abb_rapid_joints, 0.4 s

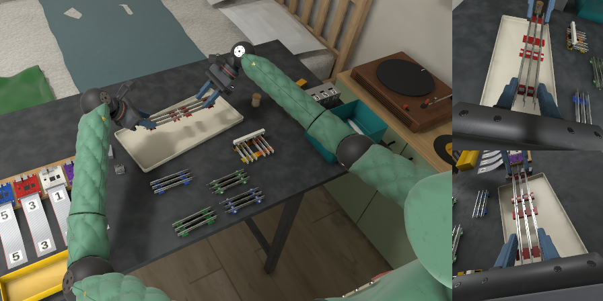R joints 56 12 -35 56 -98 89 -74, 987 -30 116, -11 73 -67, 99 15 0, 38. L joints 48 26 -32 72 -97 82 -61, 959 172 116, 9 -73 -68, -99 -12 -1, 38. Torso joints 724. Camera 43 385 1058, 57 -32 -76, -41 -91 7
T_ROB_R: MoveAbsJ [55.6,12.4,-34.8,56.2,-98.0,88.8,-74.3], vmax, fine, tool0;
T_ROB_R: g_MoveTo 37.7;
T_ROB_L: MoveAbsJ [47.5,25.6,-31.5,72.1,-97.4,81.8,-61.4], vmax, fine, tool0;
T_ROB_L: g_MoveTo 37.8;
Set_torso [724.4];

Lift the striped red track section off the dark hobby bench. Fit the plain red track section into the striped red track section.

T_ROB_R: MoveAbsJ [53.9,12.3,-33.8,59.2,-99.3,87.2,-71.0], vmax, fine, tool0;
T_ROB_R: g_MoveTo 0.0;
T_ROB_L: MoveAbsJ [47.4,25.2,-31.4,71.9,-97.1,81.4,-61.9], vmax, fine, tool0;
T_ROB_L: g_MoveTo 28.2;
